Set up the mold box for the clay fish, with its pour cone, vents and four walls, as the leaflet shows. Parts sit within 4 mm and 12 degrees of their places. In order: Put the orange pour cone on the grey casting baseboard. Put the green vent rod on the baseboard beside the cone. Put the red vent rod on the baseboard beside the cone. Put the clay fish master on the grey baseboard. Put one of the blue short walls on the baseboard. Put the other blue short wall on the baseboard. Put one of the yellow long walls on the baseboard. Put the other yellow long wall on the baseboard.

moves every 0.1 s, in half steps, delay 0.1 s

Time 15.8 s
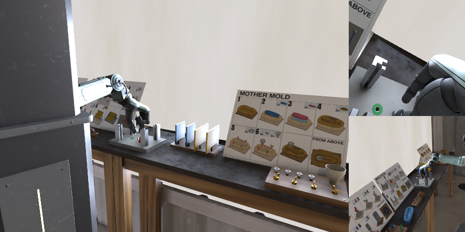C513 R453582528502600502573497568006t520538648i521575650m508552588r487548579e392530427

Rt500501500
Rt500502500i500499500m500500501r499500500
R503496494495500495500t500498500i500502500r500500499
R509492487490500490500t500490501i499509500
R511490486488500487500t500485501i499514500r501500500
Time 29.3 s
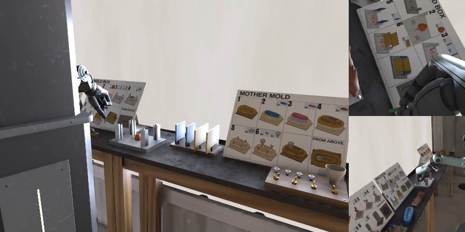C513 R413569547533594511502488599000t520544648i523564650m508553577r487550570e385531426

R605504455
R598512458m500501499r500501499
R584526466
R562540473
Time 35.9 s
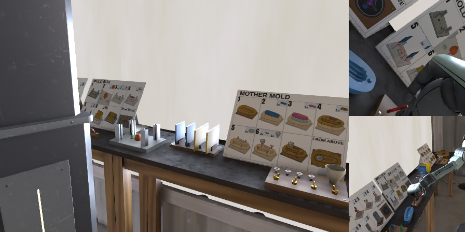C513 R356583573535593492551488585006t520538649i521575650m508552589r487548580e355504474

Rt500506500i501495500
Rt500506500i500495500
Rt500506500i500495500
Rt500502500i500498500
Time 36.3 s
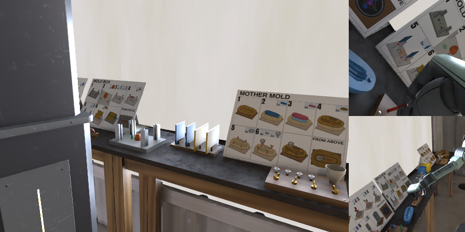C513 R356583573535593492551488585000t519545649i522569650m508552589r487548580e355504474

Rt501504498i501495498m500500499
R500498500t501508497i501491497m500500497r500500497
R500484500t502511496i502490496m500499496r500500496
R502466500500502500500t501511496m500500496
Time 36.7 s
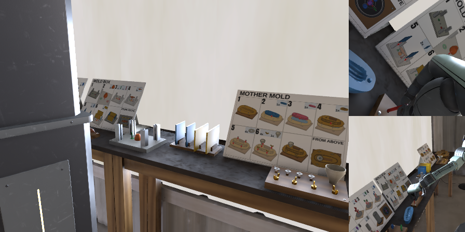C513 R356583573535593492551488585000t519547649i522567650m508552588r487548579e355504474

R509448496i502490496m500500496r500500497
R518434489m500500496r500500497
R541444479t501510497m500500496r500500497
R565462470i501490497m500500496r500501497
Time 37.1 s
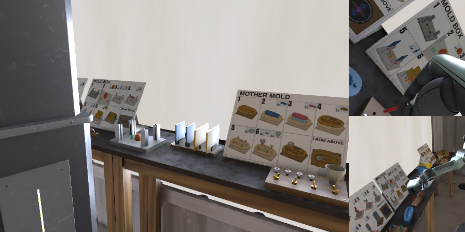C513 R358572572535593492552488585000t519547648i522567650m508552583r487548574e357509469

R583480461m500500496r500501497
R598494456
R607502452m500501497r500501497
R610504448
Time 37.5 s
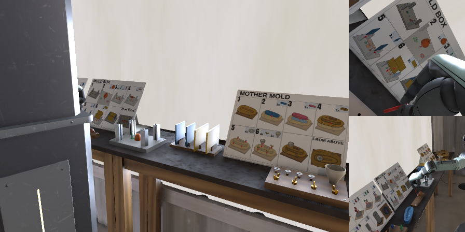C513 R375567564534594492552488585000t519547649i522567650m508552578r487549570e367518458

R608506448
R608506450m500501499r500502499
R608504450
R608504450
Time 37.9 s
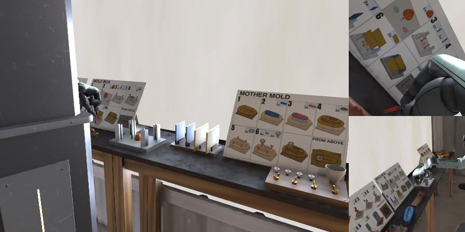C513 R399567553534594492552488585000t519547649i522567650m508554576r487551568e377526444

R608504450
R608504450
R608504448
R606504447
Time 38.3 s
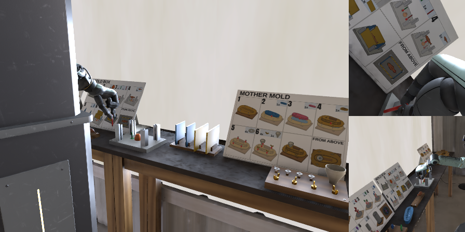C513 R423568542534594492552488585000t519547649i522567650m508554576r487552568e384529433

R606504449
R606504449
R597506454
R583514461
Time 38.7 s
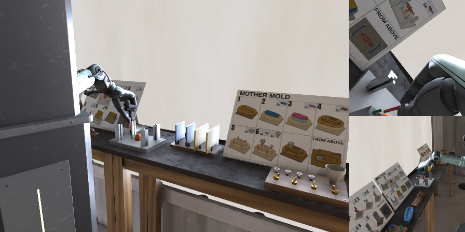C513 R447569530534594492552488585000t519547649i522567650m508554576r487552568e388531426

R558524473
R531536486
R511532494
R502516498
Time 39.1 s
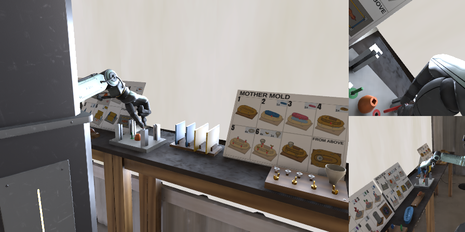C513 R460575524534594492552488585000t519547649i522567650m508554576r487552568e390531424

hold
hold
hold
hold
R500510500502500500500
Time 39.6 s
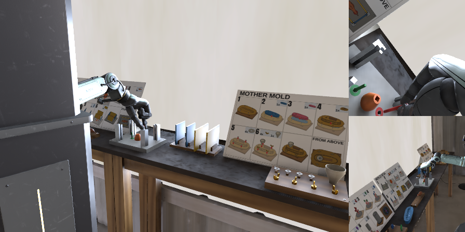C513 R461577523535593492552488585000t519547649i522567650m508554576r487552568e390531424

R500520500504500501500
R500522498
R500518498
R500518500
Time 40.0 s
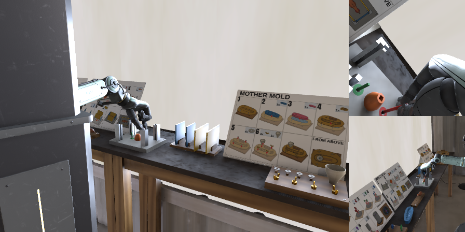C513 R461580524534594493552487584000t519547649i522567650m508554576r487552568e389531423

R500516500
R500510500
hold
hold
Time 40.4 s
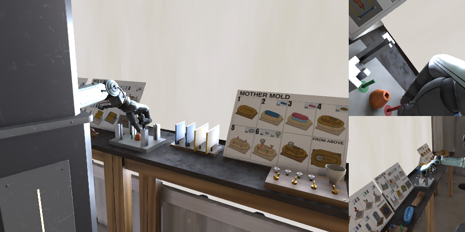C513 R461583523534594493552487584000t519547649i522567650m508554576r487552568e389531423

Rt503510497
hold
Rt501505499i501495499
Rt499500500i500501500
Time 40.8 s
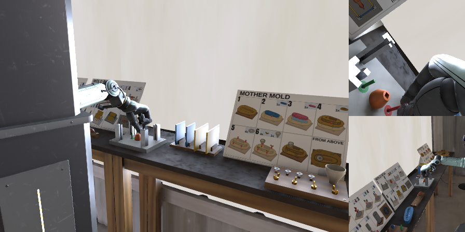C513 R461583523534594493552487584000t520547649i522567650m508554576r487552568e389531423

R500500500500498500500t499500500
Rt500499500
Ri500501500
Rt500499500
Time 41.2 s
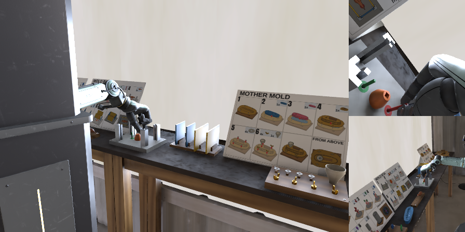C513 R461583524535594494551487585000t519546649i522569650m508554576r487552568e389531423

Rt500495499i499505499m500500501r500500501
Rt500491499i499508499m500500502r500498505
R500492500t500488500i498511500m500498508r500499506
R500478502500502500500t500488500i498511500m500499505r500499506
